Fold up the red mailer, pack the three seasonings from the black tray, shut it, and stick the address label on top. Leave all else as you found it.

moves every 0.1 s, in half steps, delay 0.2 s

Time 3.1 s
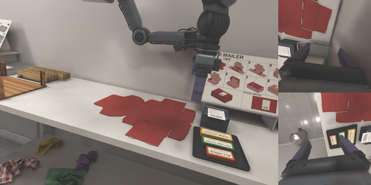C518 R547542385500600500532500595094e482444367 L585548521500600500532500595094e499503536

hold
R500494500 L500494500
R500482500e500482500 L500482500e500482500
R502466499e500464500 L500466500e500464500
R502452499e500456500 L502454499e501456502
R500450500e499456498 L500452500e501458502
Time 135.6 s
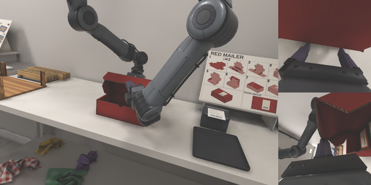C518 R490554440461473588511594533002e539489364 L495584480490595471405500532094e437492447

R501510502515502495500
R501506502502502499500
R504510505490502503500
R502518506478504508500
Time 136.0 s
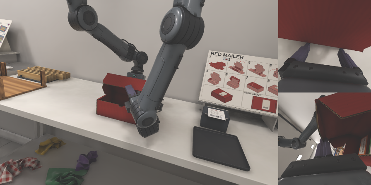C518 R490557440460461583516586549002e524493378 L495584480490595471405500532094e437492447

R501526502466508516500
R499528498454514521500
R499528498446518520500
R498526494442524521505
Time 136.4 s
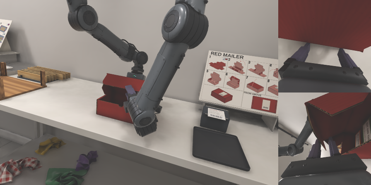C518 R490561441466475591510595530029e524492373 L495584480490595471405500532094e437492447

R496528493439530521500
R496530493436532518512
R497532497434534512500
R497530497437532507503
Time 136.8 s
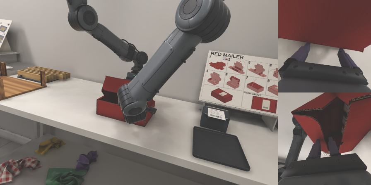C518 R489567440487513598495599486035e530487358 L495584480490595471405500532094e437492447

R496528495444528503500
R498526494452526499500
R497524497458522497500
R499522498465518493500
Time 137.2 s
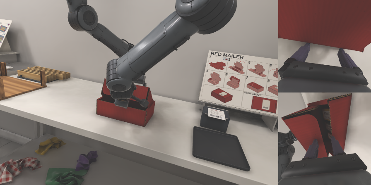C518 R489572438507554584482583448044e527481349 L495584480490595471405500532094e437492447

R499522498477516491500
R498524494485510492500
R496526493489504496500
R498526494490500501500
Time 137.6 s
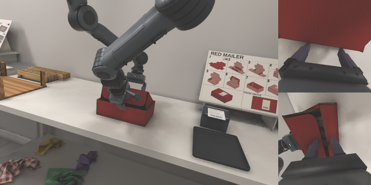C518 R488576436521570568477571434044e517480350 L495584480490595471405500532094e437492447

R498526494490500503500
R499522496493498504500
R500512497496498501500
R499502493
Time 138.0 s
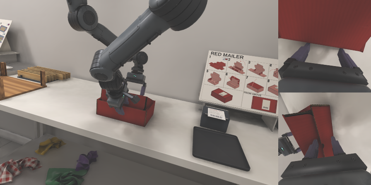C518 R487581434521575563475566429044e513481352 L495584480490595471405500532094e437492447

R492494478
R491492474
R494496484
R500500497
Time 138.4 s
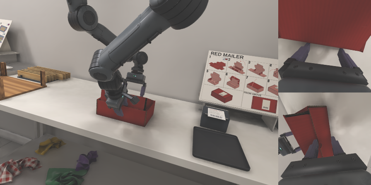C518 R486581431521576562476565428044e514480350 L495584480490595471405500532094e437492447

hold
hold
hold
hold
R497500500
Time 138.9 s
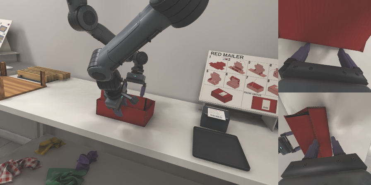C518 R486581430521576562476565428044e514480349 L495584479490595471405500532094e437492447

hold
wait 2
R504490483 L501478504
R514478464500500500489 L502454506503500500500
R538468446502500499500 L498440483512500495500
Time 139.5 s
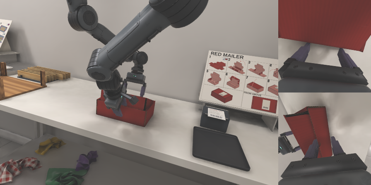C518 R485581430521576562476565428044e513480349 L495584479490595471405500532094e437492447

R564460443506502498500 L492434457523500493500
R588468461509502498500 L485442431532500491500
R609480488512500495500 L484458416535500488500
R616486503513500494500 L476484405526500491500
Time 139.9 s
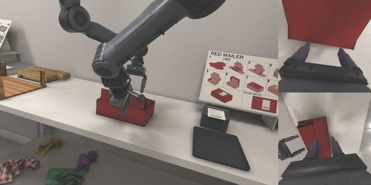C518 R493574419521575563476567429033e522474339 L494571476493598480405500532094e429494436

R616488503513502497500 L472506403513500494500
R618488502513502497500 L481524432
R618486502512502495500 L492536470
R617486505512502495500 L497540487e500500518
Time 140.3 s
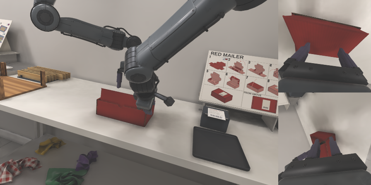C518 R518570418524568569478573436033e540469335 L489567457499600500405500531094e404495433

R618488502512500495500 L497540490500500500500e501500520
R616488500512500495500 L498536494
R615486499512502495500 L497532497
R615486502512502495500 L499526498
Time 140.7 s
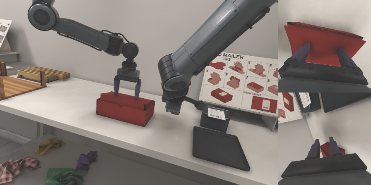C518 R544567419527561575480579443033e555464334 L488574452500600500405500531094e403495437

R616488500512502495500 L499518498
R616492503512502495500 L500510500
R610500508512502495500
R578522517509500498500
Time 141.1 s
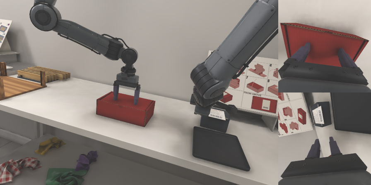C518 R570565419529553580482585450033e566460336 L488579452500600500405500531094e404495438

R542538525504500499500
R517528517
R504510505
hold
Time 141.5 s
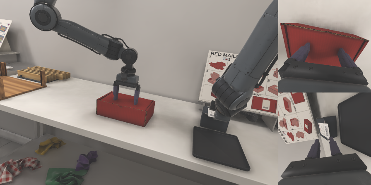C518 R588569422531547583483588457033e569464341 L488580452500600500405500531094e404495438

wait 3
R502498499
hold
hold
R502500499
hold
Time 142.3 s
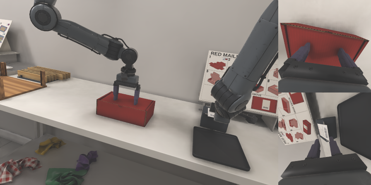C518 R588570423531547583483588456033e568465342 L488580452500600500405500531094e404495438

hold
R507512515507500496500 L500492500
R515524529516500494500 L498474504500500500460
R515530545518500493500 L488458529500500500460
R517532551513500494500 L476454552498500501460
R516524547509500498500 L468462570
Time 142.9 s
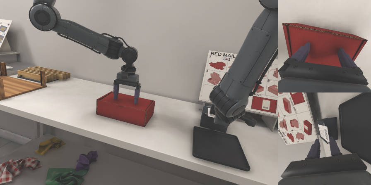C518 R590572426532541585486591462033e565471345 L488577452500600500405500531094e403495438

R513514531503502500467 L464472575500500500500
R508508512 L468480567500500500460
R503502503497500500500 L476486552501500502460
R501490502494500502500 L488492529501500502460
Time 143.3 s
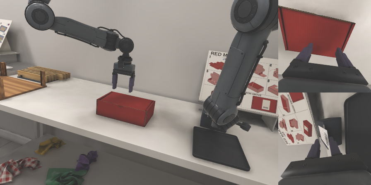C518 R593578435533534588488594469033e560480355 L481568466500600500405500531070e401494432

R503478503490500503500 L496496511500500500460
R504468507485500505500 L500500500500500500463
R503462510484500506500
R503454513488498505500
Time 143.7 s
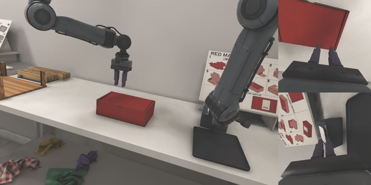C518 R594576436533538586487592464005e564476352 L478566473500600499405500532022e402495430

R500444513494498502500
R484428512e543448479
R458418510
R423442511
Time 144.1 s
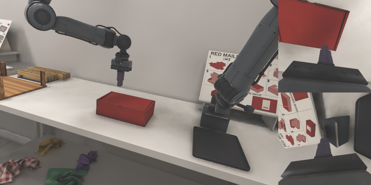C518 R595565439531547583484588456000e574465347 L478566473500600500405500532000e402495430

R391476514
R374494516
R377498516500498500500
R378498515
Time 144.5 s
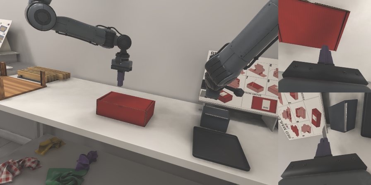C518 R579553441531547582484588456000e575461342 L478566473500600500405500532000e402495430

R378496515
R375496515503498500500
R377498513
R379498512500498500500
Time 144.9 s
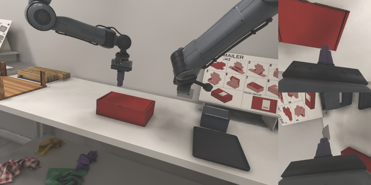C518 R551552445530548583484588455000e560469341 L478566473500600500405500532000e402495430

R378498515
R378498515500498500500
R378498515
R380502513
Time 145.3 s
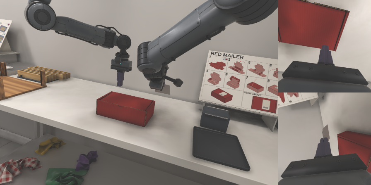C518 R524552448530547583485588456000e541476342 L478567473500600500405500532000e402495430

R387510513500498500500
R426528508
R469544503
R494532500
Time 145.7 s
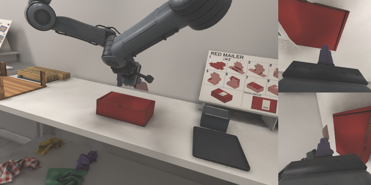C518 R497552451529547584485588456000e521480347 L478567473500600500405500532000e402495431

hold
R500502500
hold
R500502500 L502500499
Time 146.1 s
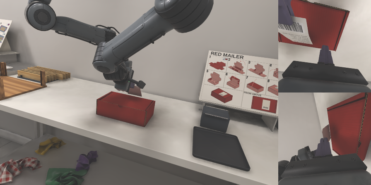C518 R493558451528547584486588456000e517482351 L478566473500600500405500532000e402495430

R499508498498500501500 L510500497
R499516498500500503500 L519500494
R500522500 L533498490
R499524498 L545500485
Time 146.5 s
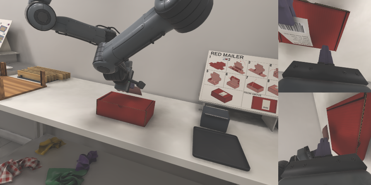C518 R493559451528547583485588455000e516482351 L479567473500600500405500531000e402495431

R497526490502500499500 L551504483
R496530483 L550510481
R494534481504500499500 L544522481
R494538484504500499500 L538530480
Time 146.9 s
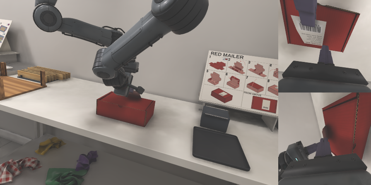C518 R492565450528547584485588456000e515483354 L488567470500600500405500531000e408495434

R495536488504500499500 L528530484
R496528493504500499500 L519526489
L512528492
L503530495
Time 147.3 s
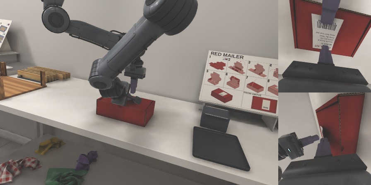C518 R491573447528543585486590459000e510484358 L496573466499600500405499532000e414496439

L499526496
R501500502500500500513 L499520498e499498514
hold
L498510501
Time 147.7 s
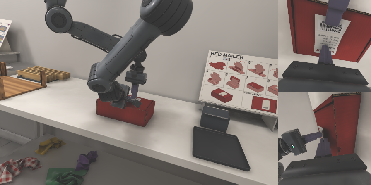C518 R491574446528543586486590460000e509484360 L497579464500600500405500532000e416495441

hold
hold
hold
R500498497 L499508498
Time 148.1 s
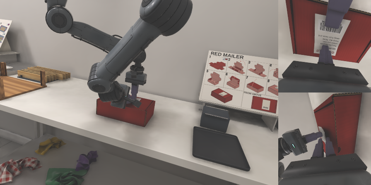C518 R491574447529542586486591460013e509484360 L498579465500600500405500531000e416495442

R498494489 L497498497
R495488478 L497486490
R487482464 L492480472
R487476448500500500540 L486486459
